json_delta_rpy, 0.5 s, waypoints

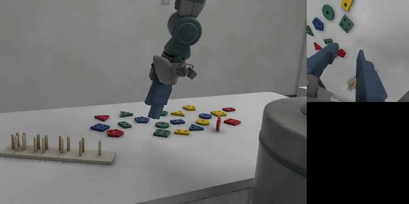R 503 140 97, 27 14 -95, -93 28 -22, 52. Camera -332 578 383, 86 -44 -26, -45 -89 5

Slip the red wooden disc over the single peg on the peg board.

{"arm": {"position": {"x": 29.4, "y": -118.7, "z": 4.4}, "rotation": {"roll": -29.3, "pitch": 9.5, "yaw": -16.9}, "grip": 0.62}}
